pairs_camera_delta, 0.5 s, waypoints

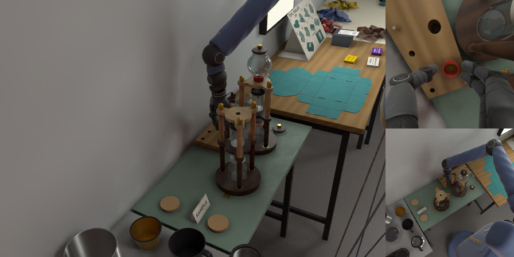R 133 7 1611, 14 80 58, 55 42 -72, 53, tips 0 -38 177, 15 37 178, -15 37 178. Base. Camera 946, -7 -82 -56

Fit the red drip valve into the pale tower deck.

position x=+1 y=+13 z=+7 rotation rx=+0.5 ry=-0.3 rz=+0.3 grip=+1 thumb thumb_x=+0 thumb_y=+0 thumb_z=+0 index index_x=+0 index_y=+0 index_z=+0 middle middle_x=+0 middle_y=+0 middle_z=+0 | base forward=+0 left=+0 turn_left=+0.0
